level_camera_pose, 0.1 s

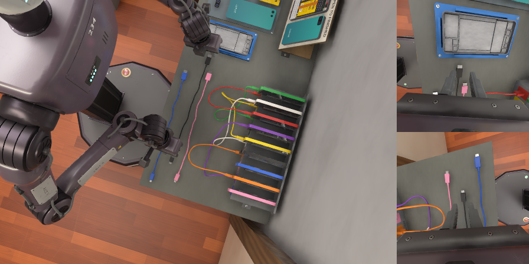R -101 1275 67, 14 96 -26, -91 23 34, 21. L 29 1276 406, 21 97 -7, 92 -22 -31, 28. Base. Camera 1334, 0 99 10, 100 0 0
R475819267514596474409523534021 L507819352521597493592478469028 B500500500

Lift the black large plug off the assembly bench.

L508821352515599495593484467028
